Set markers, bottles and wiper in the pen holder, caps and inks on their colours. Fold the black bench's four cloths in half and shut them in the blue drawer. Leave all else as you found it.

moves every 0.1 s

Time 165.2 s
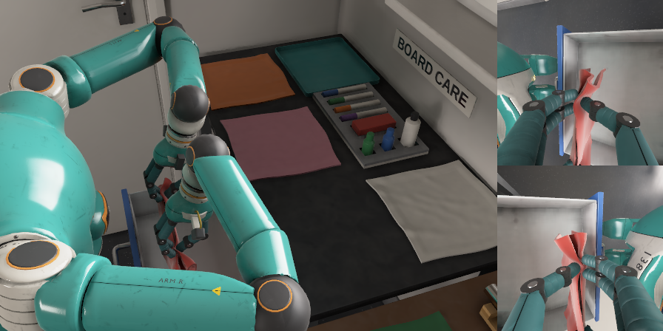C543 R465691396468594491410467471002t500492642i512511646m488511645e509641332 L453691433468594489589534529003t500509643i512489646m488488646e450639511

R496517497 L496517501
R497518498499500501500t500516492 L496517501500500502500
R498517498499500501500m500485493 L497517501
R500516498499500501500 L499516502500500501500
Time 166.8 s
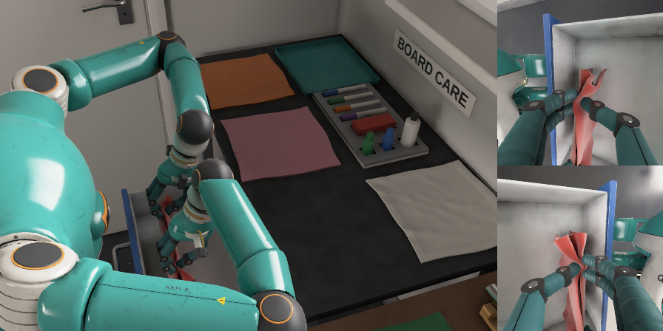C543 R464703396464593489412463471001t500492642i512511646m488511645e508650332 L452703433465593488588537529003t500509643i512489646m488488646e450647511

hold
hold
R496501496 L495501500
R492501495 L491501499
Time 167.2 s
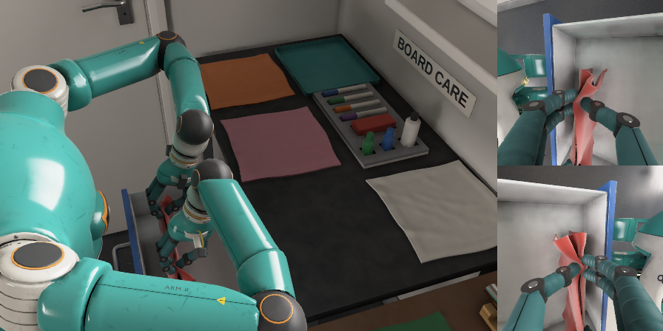C543 R464703396464593489412463471001t500492642i512511646m488511645e508650332 L452703432465593488588537529003t500509643i512489646m488488646e450647511

R489502494 L487502499
R487503494 L485503498
R485503493 L484503498
R485503493 L485503498
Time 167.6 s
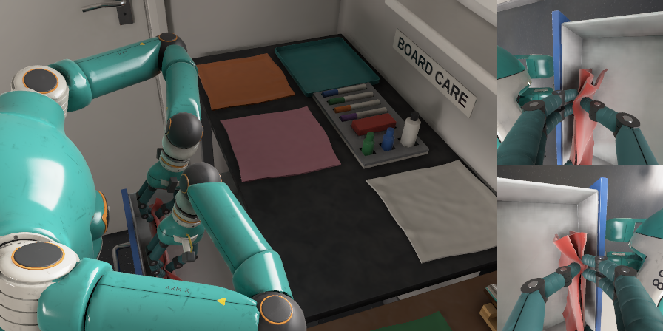C543 R458704394465593489412463471001t500492642i512511646m488511645e508651332 L446704431465593488588537529003t500509643i512489646m488488646e450648511

R486503493 L485503498
R488503493499501501500 L486503499
R493505495 L491505500
R499506497 L497506502
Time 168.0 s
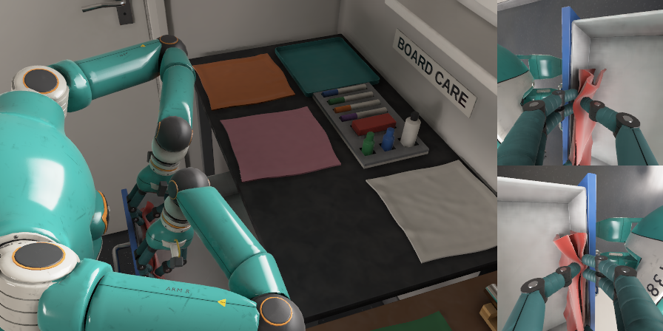C543 R454706393464593489412462472001t500492642i512511646m488511645e508653332 L442706429465593488588537529003t500509643i512489646m488488646e450650510

R504505499 L503505504500501502500
R508504500499499501500 L506504505
R509504500e500497497 L508504505500500502500
R510504500499500501500 L509503505
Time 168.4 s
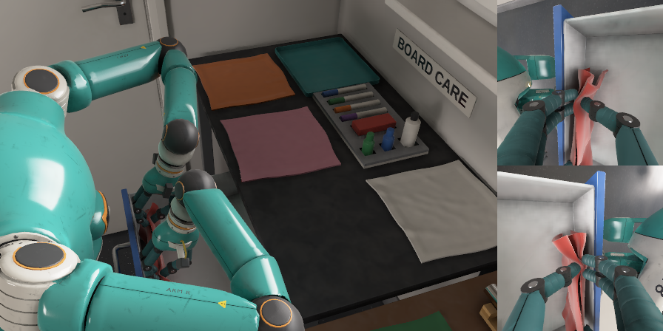C543 R457707394463592489412462472001t500492642i512511646m488511645e508653332 L445708430463592488588539528003t500509643i512489646m488488646e450651510

R510503501499500501500 L508503505
R510503501498500501500 L508504505500500501500
R510503500499500501500 L509504505
R510504500499500501500 L509503505500500502500
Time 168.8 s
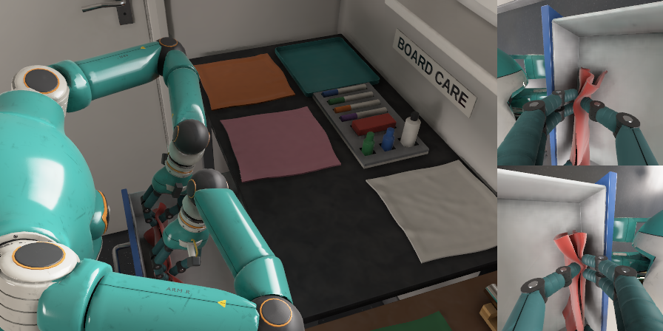C543 R461708395462592488413460472001t500492642i512511646m488511645e508653331 L449709432462592487587540528003t500509643i512489646m488488646e449651511

R509505501499500501500 L508504504
R509505501 L508505505
R509505501 L508505505
R509505500499500501500 L508505504
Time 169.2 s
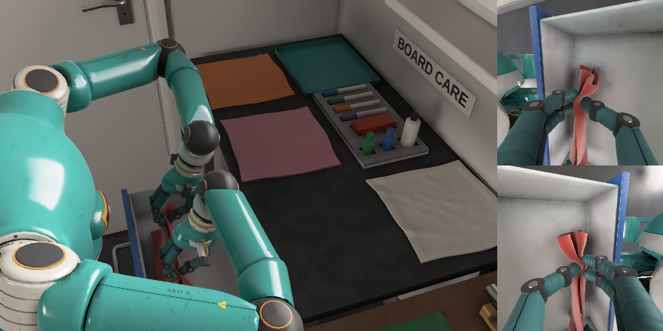C543 R465710396461591488413459472001t500492642i512511646m488511645e508654332 L453710433461591487587541528003t500509642i512489646m488488646e449652511

R509506500 L508505504500500501500
R509506501 L508505505
R509505501 L507505504
R508504500 L506504504
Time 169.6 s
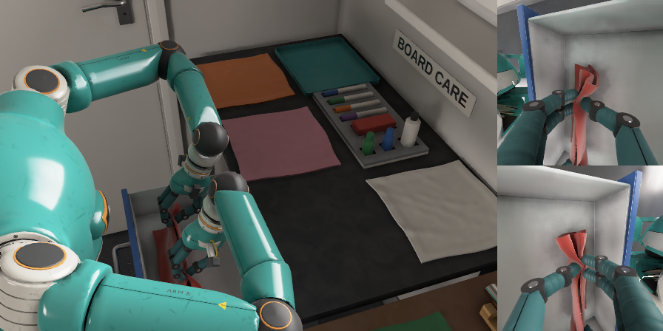C543 R469712397460591488413458473001t500492642i512511646m488511645e507655332 L457712434460591487586542528003t500509642i512489646m488488646e450653510

R506504500 L504504503
R504503500499499501500 L503503503
L501502503500501501500
L500501502
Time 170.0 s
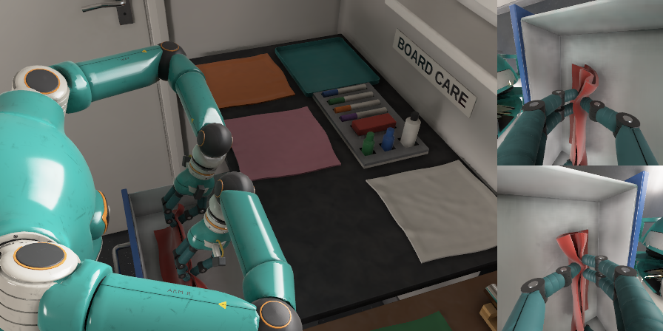C543 R471713398459590487414457472001t500492642i512511646m488511645e507656333 L459713435460591487586542527003t500509642i512489646m488488646e450654510

hold
hold
R502502499500500499500 L501502502
R505504499 L504503503501500499500
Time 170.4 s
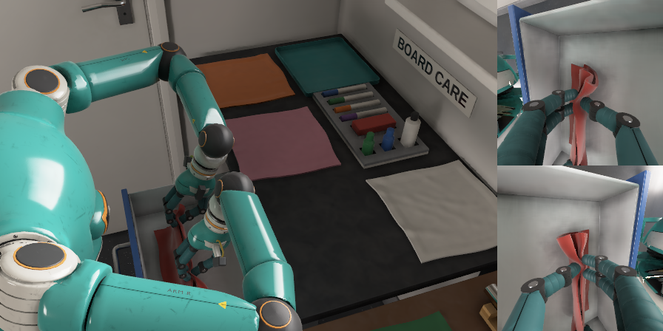C543 R471714398460591487414458472001t500492642i512511646m488511645e507656333 L460714435460591487586542527003t500509642i512489646m488488646e450654510

R507506500500500499500 L506505504
R508506501500500499500 L507506504501500499500
R509506501500500498500 L507507504501500499500
R509507500 L508507504501500499500
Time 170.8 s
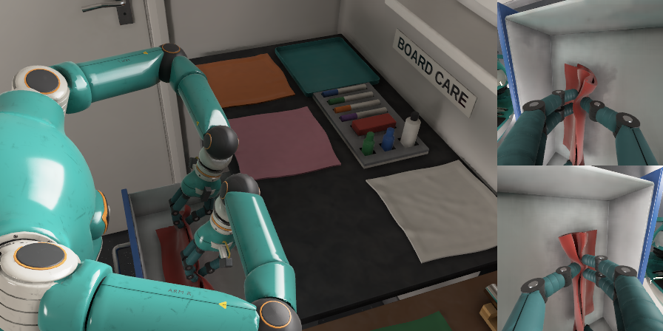C543 R475716399462592488413460472001t500492642i512511646m488511645e507656333 L463716436462592488587540528003t500509642i512489646m488488646e450654509

R509507501500500498500 L508507504501500498500
R508507501 L507507504
R508507501500500499500 L507507504500500499500
R508507500500500498500 L507506504500500498500
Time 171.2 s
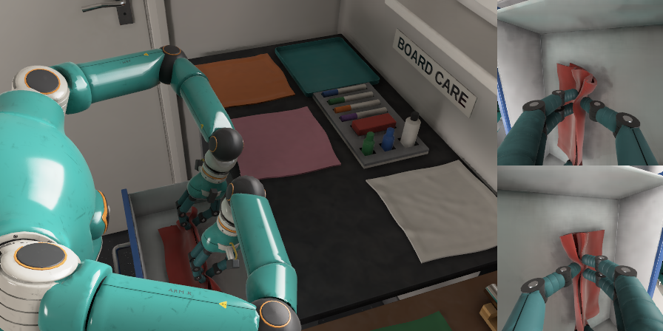C543 R479719401464593489412462472001t500492643i512511646m488511645e507657333 L467719438464592488588538528003t500509642i512489646m488488646e450655509

R507507500500500498500 L506506503501500498500
R506507500500500498500 L505507503501500498500
R506507500500500498500 L505507503501500498500
R506507501500500498500 L505507504501500498500
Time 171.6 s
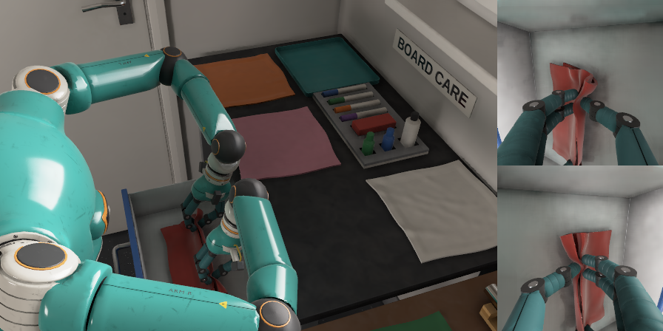C543 R482721401467594489411465472001t500492643i512511646m488511645e507658334 L470721438467594489589535528003t500509643i512489646m488488646e451656508

R506507501500500498500 L505507504501500498500
R506507500501500498500 L505507503501500498500
R506507500501500498500 L506507503501500498500
R506506500500500498500 L505506503501500498500
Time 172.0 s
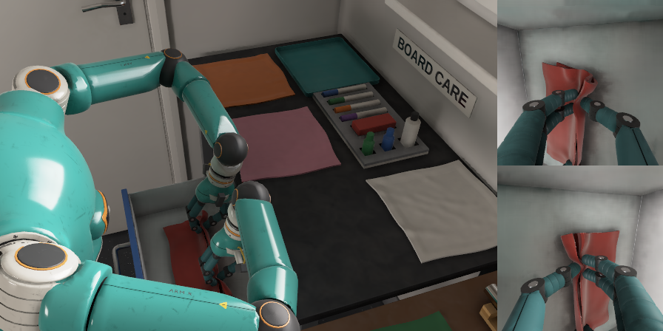C543 R484724402469595490410468471001t500492643i512510646m488511645e507659334 L473724440470595490590532529003t500509643i512489646m488488646e451657508

R506506500500500498500 L504506503
R505506500500500498500 L504506503501500499500
R503505500m500484493 L503505502501500498500
R503503499500500499500 L502503501
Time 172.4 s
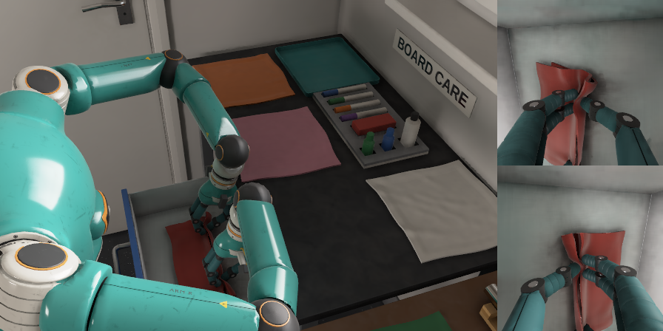C543 R486726403471595491409470471001t500492643i512510646m488510645e507660335 L474726440472596491591529529003t500509643i512489646m488488646e451658507

hold
L500501501
hold
hold
R497497498499500501500e501495500 L496497500500500501500
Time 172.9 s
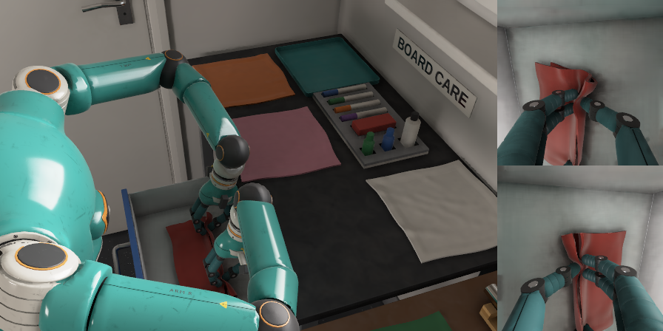C543 R486726403472595491409470471001t500492643i512510646m488510645e507660334 L475726440472596491591530529003t500509643i512489646m488488646e451658507

R494493496499500502500 L493492499499500502500
R492489495499500502500 L491488499499500503500
R490486495498500503500 L489486498499500503500
R489485495498500504500 L488484498499500504500
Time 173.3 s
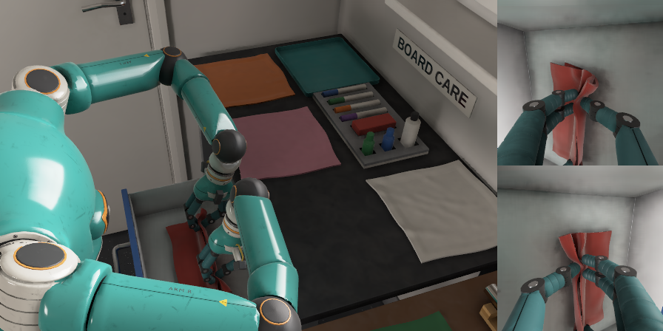C543 R483721402468594490410466471001t500492643i512510646m488510646e507657334 L471721439468594489590534528003t500509643i512489646m488488646e451656508

R489485495499500504500 L488484498500500504500
R489484495498500503500 L489484498500500504500
R490484495498500503500 L489484498499500504500
R490483495498500504500 L489484499499500504500
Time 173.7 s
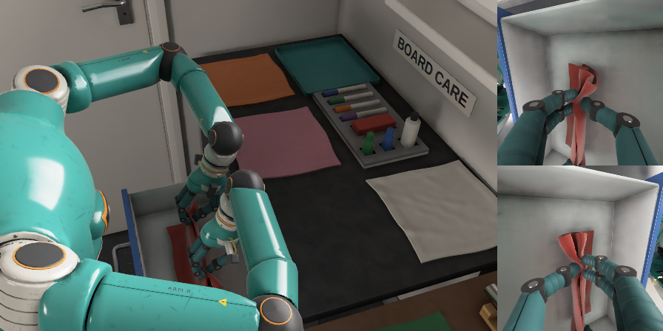C543 R478713400463592488412462472001t500492643i512510646m488510646e508655333 L466714437463592488588539528003t500509643i512489646m488488646e451654509

R490483495498500504500 L489483499499500504500
R491482494 L489481498
R491480494499500502500 L489479498500500503500
R491479495499500503500 L489479499500500503500
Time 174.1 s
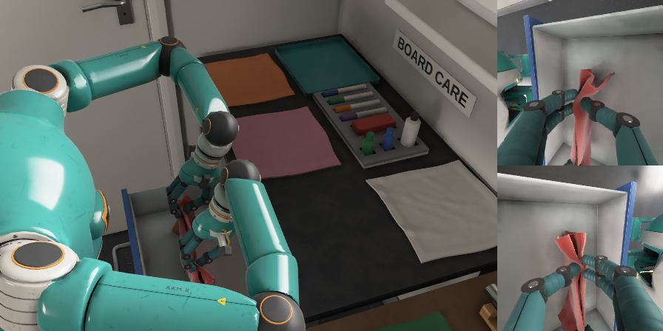C543 R474705399460591488413458472001t500492643i512510646m488511646e508652332 L462705436460591487586542528003t500509642i512489646m488488646e451650510

R491478495e501487499 L490478499
R491478495498500502500e501487501 L490478499500500502500
R491478495498500502500e501488500 L490478499499500503500
R490480494498499503500 L489479499499500503500
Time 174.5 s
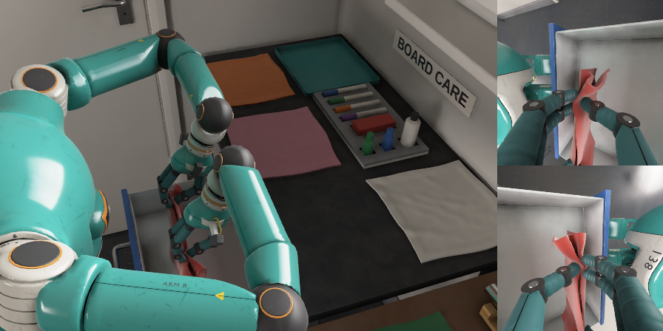C543 R470695398457590487415455473001t500492643i512510646m488511646e508646332 L458695434458589486585545527003t500508642i512489646m488488646e450646510

R489480494 L487480499500500503500
R487481493499500502500 L485481498
R485483492499500502500 L483482497500501502500
R482485492498500502500 L482485497500501503500
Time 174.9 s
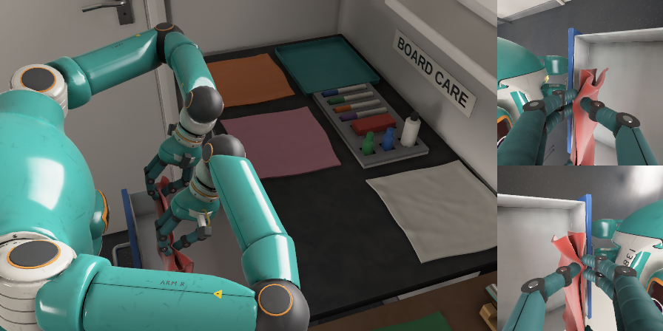C543 R463687396455588486416453473001t500492643i512510646m488511646e509643332 L451687432455588485584547527003t500508642i512489646m488488646e450642511

R481487492 L480487497
R480489491 L478488496500500502500
R480490490499499502500 L478489496
R481491491e500493499 L480490496500500502500e500492500
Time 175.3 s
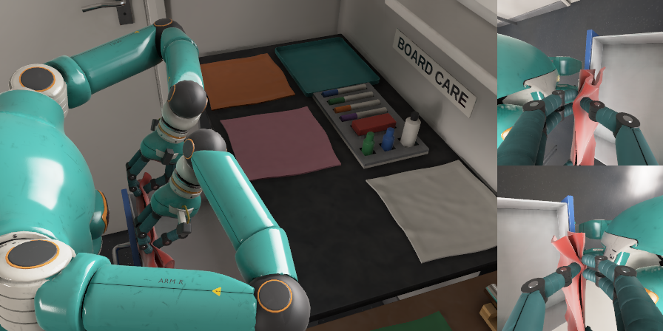C543 R455682393453587486417451473001t500492643i512510646m488511646e509641333 L443682430454587485583549527003t500508642i512489646m488488646e450639511

R483492492 L482492497m500517492e500492499
R487494493499500501500 L485494499
R491496494 L489495500
R495498495
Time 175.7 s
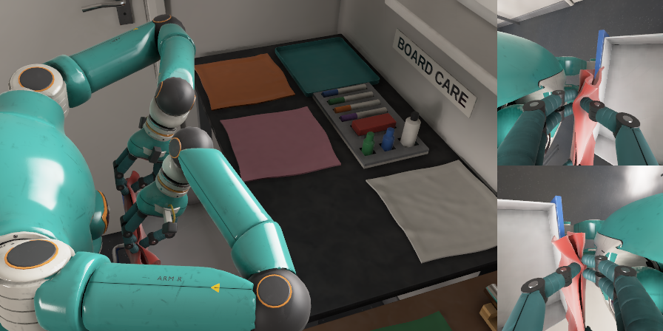C543 R450680392453587486417451473001t500492643i512510646m488511646e509638333 L438680428453587484583549527003t500508642i512489646m488488646e451637510

L497500502500501501500
hold
hold
B498500500
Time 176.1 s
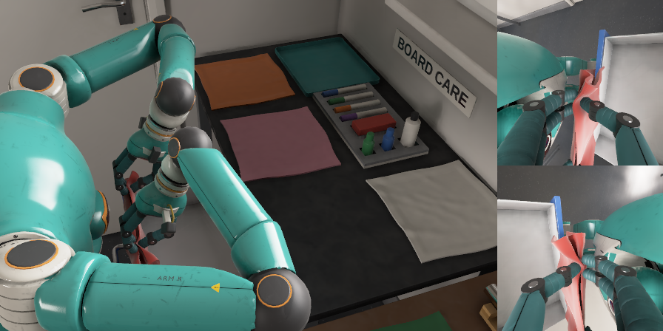C543 R449679392453587486417450473001t500492643i512510646m488511646e509638333 L438680428453587484583550526003t500508642i512489646m488488646e451637510

B490500501
B476500501
B464500502
B463500502
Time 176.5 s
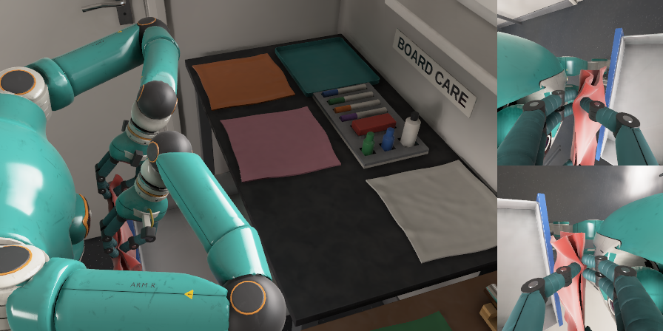C543 R438679388453587485417450473001t500492643i512510646m488511646e500638331 L427680425453587484582550527003t500508642i512489646m488488646e442637508

B473500501
hold
hold
hold
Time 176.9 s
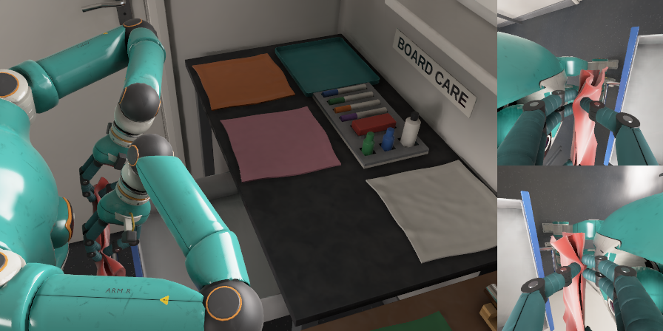C543 R434680387453587485417450473001t500492643i512510646m488511646e494638329 L423680423453587484582550527003t500508642i512489646m488488646e435637506

hold
hold
hold
hold
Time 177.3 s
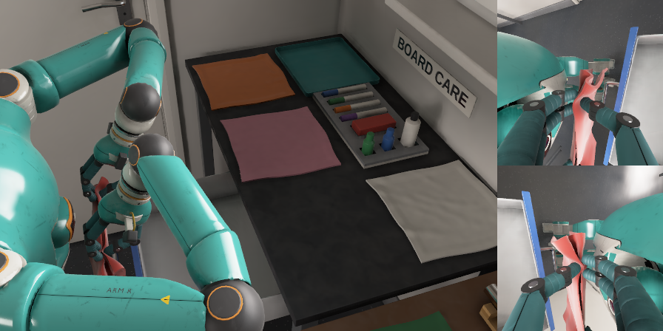C543 R434679387453587485417450473001t500492643i512510646m488511646e494638329 L423680423453587484582550527003t500508642i512489646m488488646e435637506

hold
hold
R500503500500500500500 L500503500500500500500
R501507500 L501507500
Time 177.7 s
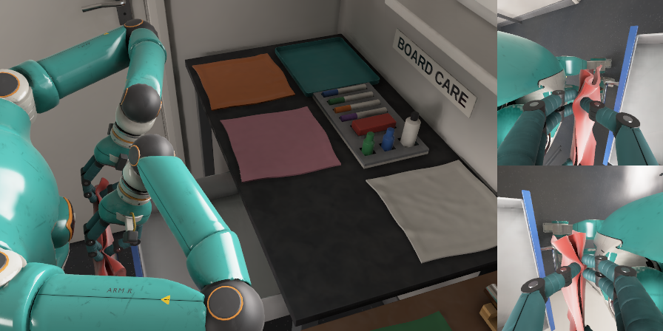C543 R434680387453587486417451473001t500492643i512510646m488511646e494638329 L423681423453587484582550527003t500508642i512489646m488488646e435637506

R501511499 L500510501
R500512498 L499512501
R500513498 L499513501
R500513498 L500513501
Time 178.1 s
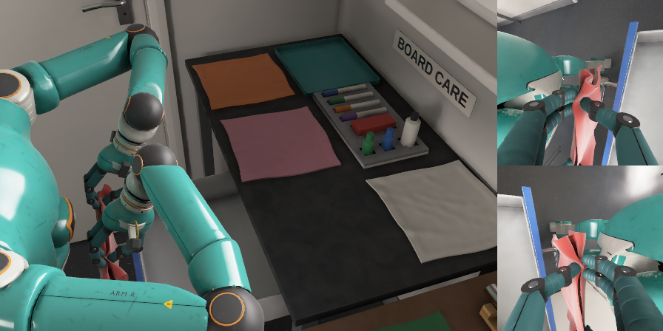C543 R435686387453587486417451473001t500492643i512510646m488511646e494642328 L423686423453587484582550527003t500508642i512489646m488488646e435640506

R500512498499500500500 L500512501
R501511498 L499510501501501500500
R501509498 L499508501
R500506498 L499506501
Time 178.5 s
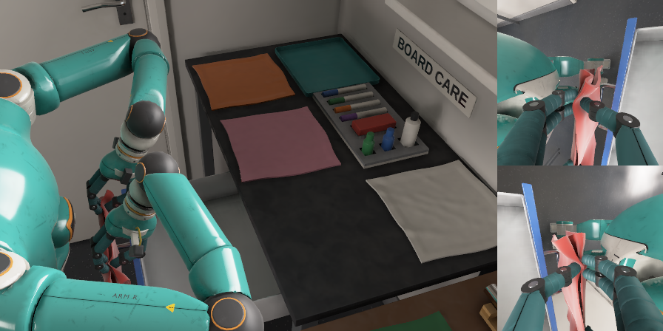C543 R435690387453587485417451473001t500492643i512510646m488511646e494645328 L423690423453587485583550527003t500508642i512489646m488488646e435643505

hold
hold
hold
R500501498
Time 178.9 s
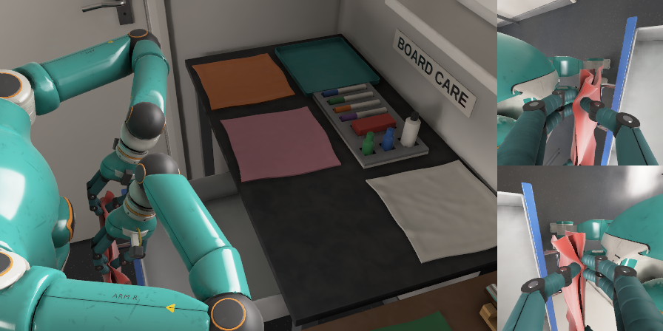C543 R435690387453587485417451473001t500492643i512510646m488511646e494645328 L423690423453587485583549527003t500508642i512489646m488488646e435643505

hold
hold
R502502499 L502502502
R505504500 L505504503
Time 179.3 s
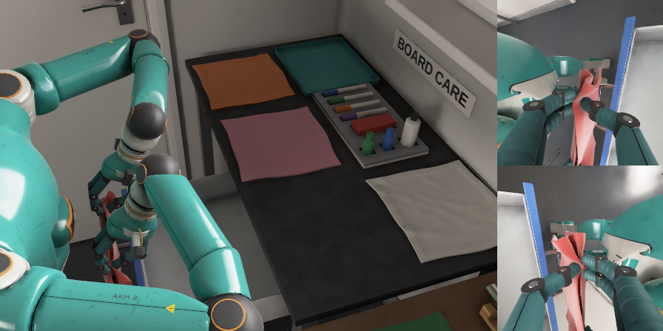C543 R436691387453587485417451473001t500492643i512510646m488511646e494645328 L424691423453587485583549527003t500508642i512489646m488488646e435643505

R508505501 L507505504
R510506502 L509506504
R510507502 L510507504
R510507502 L510507504
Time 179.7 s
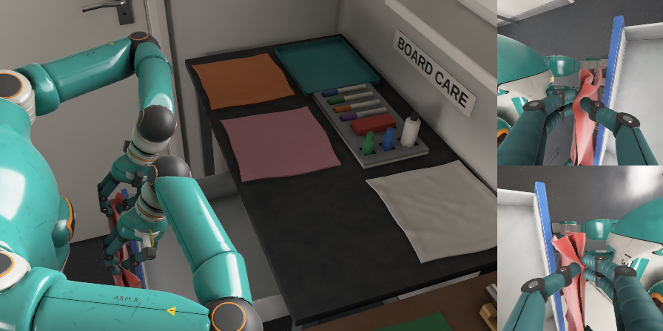C543 R440693389453587485417451473001t500492643i512510646m488511646e494647328 L429693425453587485583550527003t500508642i512489646m488488646e435645505

R510506503 L510506504
R510506503e500500500 L510506504
R510507502 L509507504
R510507502 L509507503
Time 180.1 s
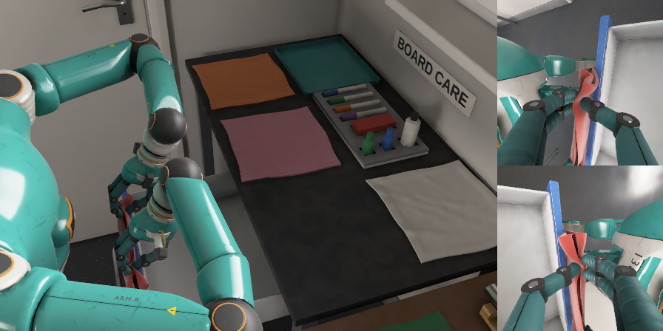C543 R445696390453587485417451473001t500492643i512510646m488511646e493648327 L433696426453587485583550527003t500508642i512489646m488488646e435646505

R510508503 L510507503
R509508503 L510508503
R509508502 L508509503
R508509502 L507509503
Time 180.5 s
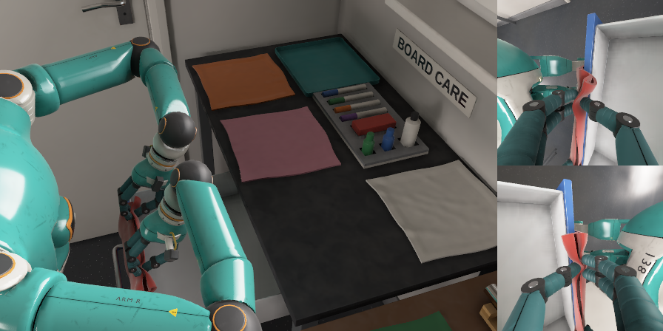C543 R449699392453587485417450473001t500492643i512510646m488510646e493649328 L437699428453587485583550527003t500508642i512489646m488488646e435648505

R507510502 L508509503
R507511502 L507510502
R507511502500500501500 L507511502
R507510502 L507511502
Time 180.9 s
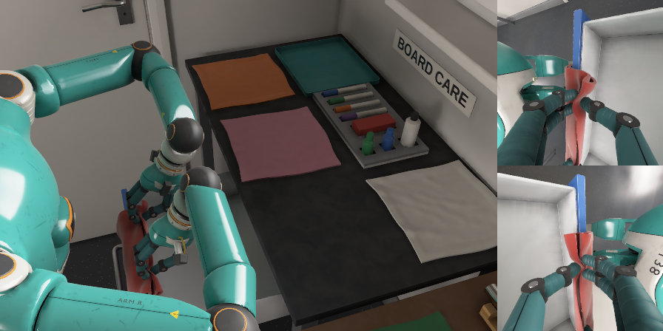C543 R452704393452586485418450473001t500492643i512510646m488510646e493652328 L441704429453587485583550527003t500508642i512489646m488488646e435650505

R507510502 L507510502
R507510502 L507510502499500500500
R507510502 L507510503
R507510502 L507510503
